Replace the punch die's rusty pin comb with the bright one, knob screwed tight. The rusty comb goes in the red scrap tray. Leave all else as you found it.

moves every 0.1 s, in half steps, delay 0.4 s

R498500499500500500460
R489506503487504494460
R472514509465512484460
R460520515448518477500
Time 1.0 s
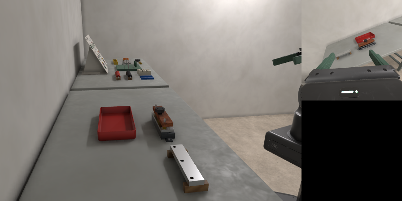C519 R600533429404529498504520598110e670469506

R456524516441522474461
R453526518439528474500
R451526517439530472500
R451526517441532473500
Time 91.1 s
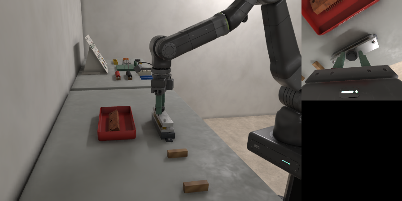C519 R511585459500600500524500597043e590479458

R502498501500546500500
R502498501500592500500
R502498501500608500500
R502498501502608501500
R502498501502608501500
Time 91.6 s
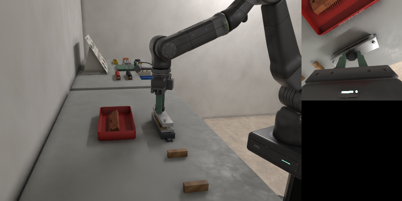C519 R511585459500600500528500596032e590479458

R502498501502608501500
R502498501502608501500
R504498501502608501500
R504498501502610501500
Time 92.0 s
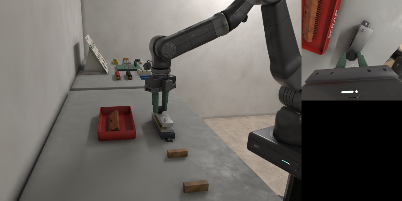C519 R511585459500600500588500547032e590479458

R504498501502610501500
R504498501502608499500
R504498501502608499500
R504498501502608499500
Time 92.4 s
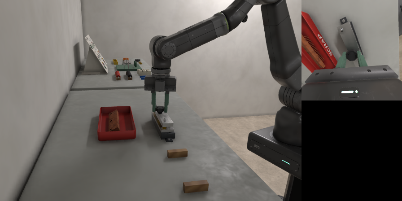C519 R511585459500600499595500468032e590479458

R504498501502608499500
R504498501502608499500
R504498499501610498500
R504498499501610498500
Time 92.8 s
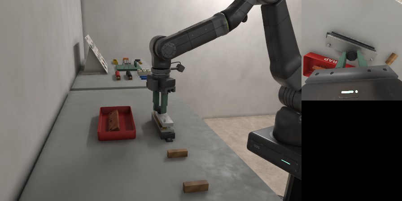C519 R511585459500600499542499409032e590479458

R504498499501608498500
R504498499501608498500
R504498499501608498500
R504498499501608498500
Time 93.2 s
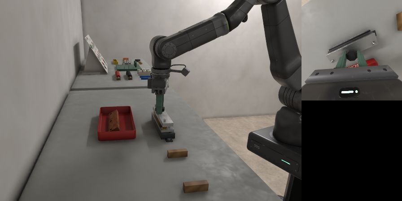C519 R511585459499600499463499407032e591479458

R504498499501610498500
R504498499501610498500
R504498499501608498500
R502498499499608498500
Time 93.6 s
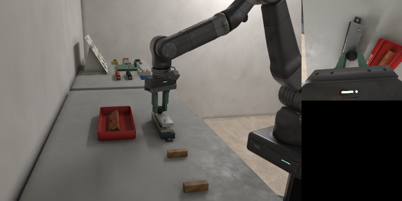C519 R511585459499600500407499463032e591479458

R502498499498606499500
R502498499500586500500
R502498499500562500511
R502498499498534499500
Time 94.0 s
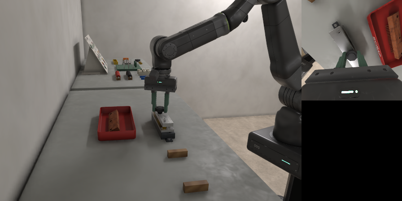C519 R511585459499600500409499542032e591479458

R502498499498512499500
hold
hold
R502498501500500500500
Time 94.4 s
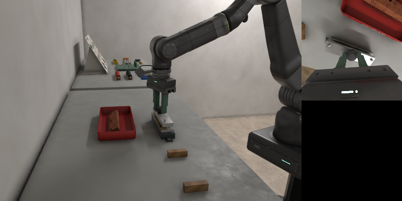C519 R511586459500600500447500585032e590479458

R502498501500494500500
R502500499500456500500
R502500501500416500500
R502498501500398500500
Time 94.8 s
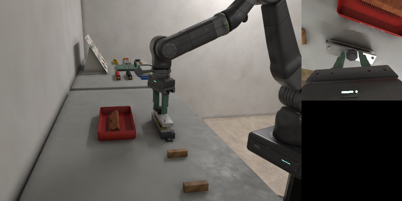C519 R511585459500600500449500586043e590479458

R502498501500396500500
R502498499500396500500
R502498499498396499500
R502498501498396499500
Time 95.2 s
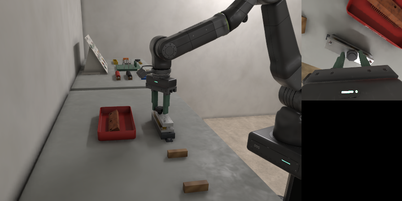C519 R511586459500600500418500558043e590479458

R502498501500396500500
R502498501500394500500
R502498499500394500500
R502500501500396500500
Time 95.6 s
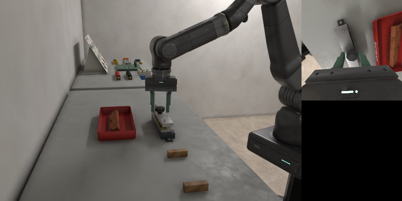C519 R511585459500600500401500483043e590479458

R502498501500396500500
R502498501500396500500
R502498499500396500500
R502498499500396500500
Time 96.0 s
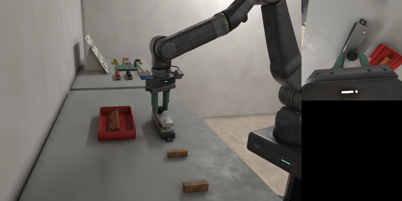C519 R511585459500600500442500418043e590479458

R502498501500394500500
R502498501500394500500
R502500499500396500500
R502500499500396500500
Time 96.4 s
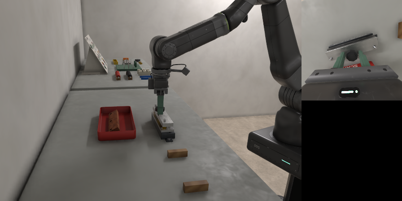C519 R511585459500600500516500401043e590479458

R502498501498396499500
R502498501498396499500
R502498501500396500500
R502498499500394500500
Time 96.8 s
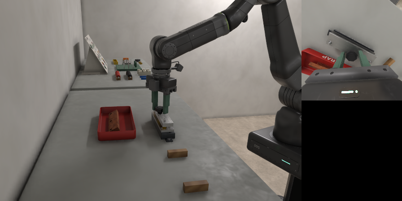C519 R511586459500600500581500442043e590479458

R502498499500394500500
R500498500499396502500
R500498500499396502500
R502498501500396500500
